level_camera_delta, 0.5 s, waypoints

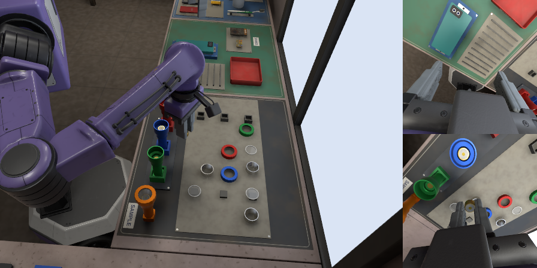R -17 569 509, 1 100 1, 53 -2 85, 19. L 5 491 1019, 0 100 0, 35 0 -94, 94. Base. Camera 722, 3 75 66, 100 -4 0

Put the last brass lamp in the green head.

R427504453499501501495 L500500501500500500500 B500500500
